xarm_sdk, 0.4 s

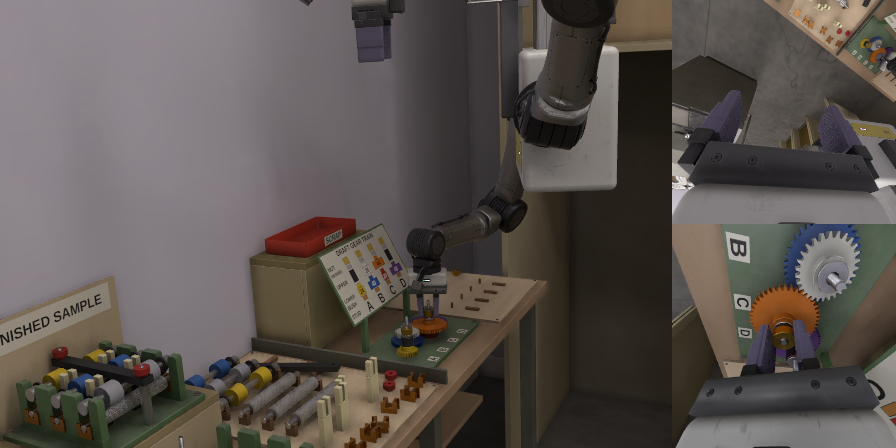R 307 -158 77, 0 0 -100, 100 1 0, 25. L 327 461 729, 0 0 -100, 0 -100 0, 94. Base. Camera 173 1678 756, 18 -95 -23, -98 -17 -7
right.set_servo_cartesian([306.9, -158.1, 76.6, 179.9, 0.1, 90.5])
right.set_gripper_position(228)
left.set_servo_cartesian([327.1, 461.4, 729.2, 179.9, 0.0, 0.0])
left.set_gripper_position(850)
base.move(0.0, 0.0, 0.0)

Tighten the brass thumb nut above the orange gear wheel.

right.set_servo_cartesian([306.8, -158.1, 76.6, 179.9, 0.1, 38.5])
right.set_gripper_position(2)
left.set_servo_cartesian([327.1, 461.3, 729.3, 179.9, 0.0, 0.0])
